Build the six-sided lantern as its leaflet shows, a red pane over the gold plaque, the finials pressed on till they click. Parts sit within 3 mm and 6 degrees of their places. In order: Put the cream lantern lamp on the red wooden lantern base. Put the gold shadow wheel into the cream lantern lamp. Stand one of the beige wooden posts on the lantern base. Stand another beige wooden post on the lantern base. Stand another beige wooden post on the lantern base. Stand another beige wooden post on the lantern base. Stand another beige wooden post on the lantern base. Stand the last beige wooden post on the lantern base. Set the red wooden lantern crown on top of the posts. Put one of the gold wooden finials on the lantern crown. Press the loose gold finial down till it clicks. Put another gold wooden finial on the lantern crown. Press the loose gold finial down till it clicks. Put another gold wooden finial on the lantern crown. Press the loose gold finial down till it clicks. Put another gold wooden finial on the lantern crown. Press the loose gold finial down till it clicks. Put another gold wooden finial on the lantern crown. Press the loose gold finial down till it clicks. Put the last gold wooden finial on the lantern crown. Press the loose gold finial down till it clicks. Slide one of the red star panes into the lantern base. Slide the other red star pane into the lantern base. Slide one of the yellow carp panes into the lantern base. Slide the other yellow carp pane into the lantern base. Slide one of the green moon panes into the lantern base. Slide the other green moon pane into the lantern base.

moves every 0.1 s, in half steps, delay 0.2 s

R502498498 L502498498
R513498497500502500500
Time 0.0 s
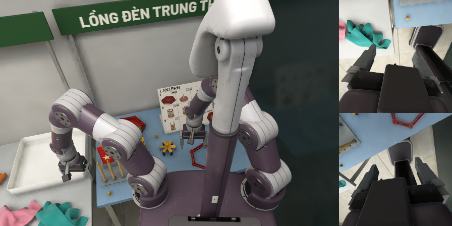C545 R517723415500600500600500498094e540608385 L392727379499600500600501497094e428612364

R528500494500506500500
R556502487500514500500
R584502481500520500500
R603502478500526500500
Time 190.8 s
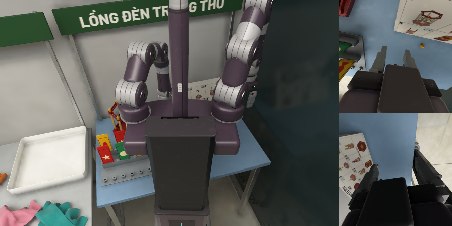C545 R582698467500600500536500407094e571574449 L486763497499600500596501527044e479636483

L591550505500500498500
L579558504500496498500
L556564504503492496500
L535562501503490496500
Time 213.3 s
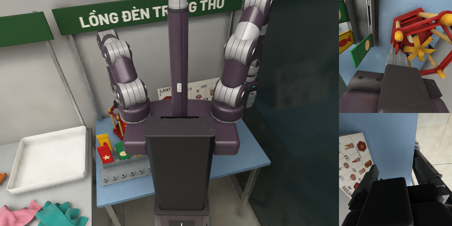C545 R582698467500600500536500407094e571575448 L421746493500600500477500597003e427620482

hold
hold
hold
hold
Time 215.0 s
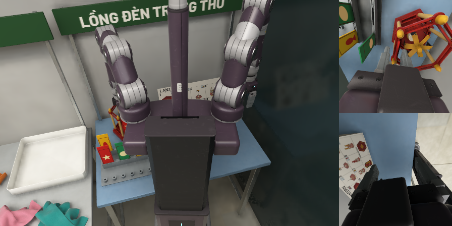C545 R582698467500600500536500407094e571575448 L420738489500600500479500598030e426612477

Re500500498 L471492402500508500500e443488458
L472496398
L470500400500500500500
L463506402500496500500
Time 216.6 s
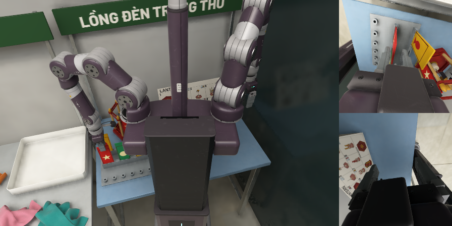C545 R582698467500600500536500407094e571575447 L398750437500600500476500597030e392623439

L502498500500500500470
hold
hold
hold
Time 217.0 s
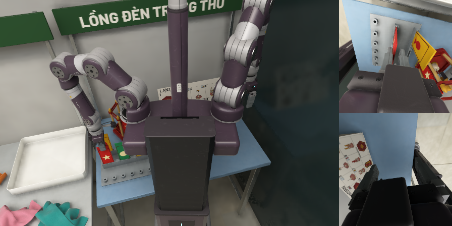C545 R582698466500600500536500407094e571575448 L398750437500600500475500597003e392623439

L500498500502500500500
hold
hold
L500484500
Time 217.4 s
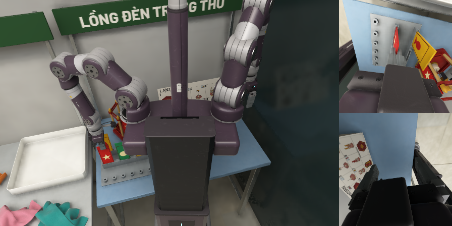C545 R582698466500600500536500407094e571575448 L398750437500600500475500597003e392623439

L500464500
L502436500
L502412502
L501400504
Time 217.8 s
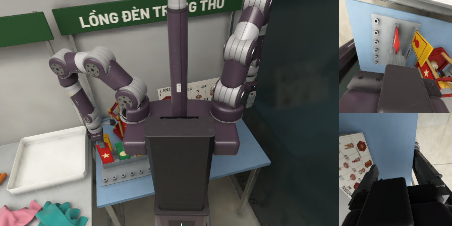C545 R582698466500600500536500407094e571575448 L398743437500600499475501597003e395616439

L501396504
L500396510500502498500
L500398518498504498500
L502402531500506498500
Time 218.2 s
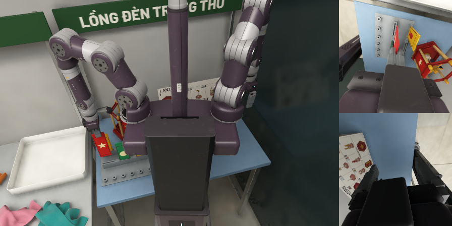C545 R582698466500600500536500407094e571575448 L398723438499600500476499597003e403599437

L501410545500508498500
L498428567500508498500
L500448586500510498500
L502464597500510498500
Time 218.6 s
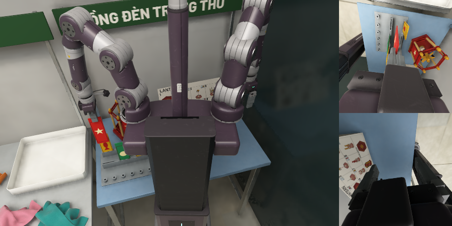C545 R582698466500600500536500407094e571575448 L398701449499600500481500598003e422579437

L505474601502508498500
L509480604502506500500
L513482605502506500500
L517486604
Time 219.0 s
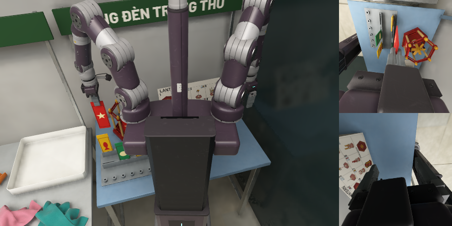C545 R582698467500600500536500407094e571575447 L398695468500600500486500599003e426578444

L520490602
L522494603
L523498603502498498500
L525502603502496498500
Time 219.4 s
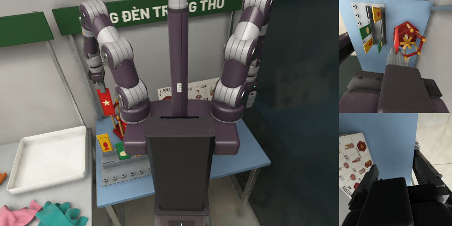C545 R582698467500600500536500407094e571575447 L403693493499600499488501599003e430582457

L526506601502494500500
L526510599502494500500
L527512596502492500500
L524514583504490501500
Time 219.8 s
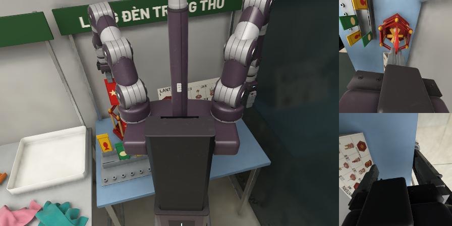C545 R582698467500600500536500407094e571575447 L407694513500600499485501599003e431587467

L519516565504492501500
L512516541502494498500
L506514520502494498500
L503508507502496500500
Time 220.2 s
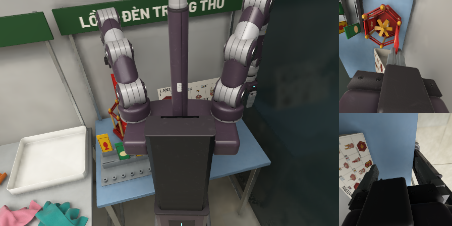C545 R582698467500600500536500407094e571575447 L412697529500600500479500598003e433596478

hold
hold
L500498498
hold
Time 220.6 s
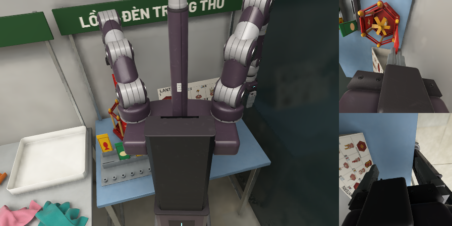C545 R582698467500600500536500407094e571575447 L413699531500600501477499597003e433599480

L500502498
L500504498
L501506496
L501508496
L501508496
